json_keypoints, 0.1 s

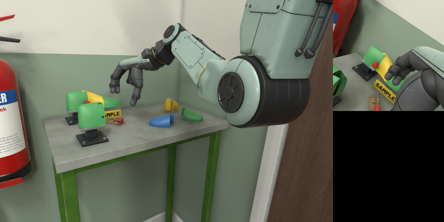R 615 -9 128, 24 20 -95, 92 28 29, 75, tips 19 9 149, 30 103 150, 8 103 150, -13 49 79. Base. Camera -29 262 280, 78 -55 -29, -56 -82 4
{"arm": {"points": [587.1, -33.4, 241.9, 571.7, -22.5, 114.2, 659.1, 3.7, 141.4], "thumb": [19.5, 8.9, 148.9], "index": [30.3, 102.9, 150.1], "middle": [8.3, 103.3, 149.8], "ring": [-13.2, 48.7, 79.2]}, "base": [0.0, 0.0, 0.000]}

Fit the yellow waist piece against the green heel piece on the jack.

{"arm": {"points": [593.6, -69.2, 237.3, 591.1, -83.8, 109.0, 674.0, -47.5, 138.7], "thumb": [19.3, 8.8, 148.9], "index": [30.2, 103.0, 150.1], "middle": [8.2, 102.7, 149.8], "ring": [-13.3, 48.8, 78.6]}, "base": [0.1, 0.0, 0.000]}
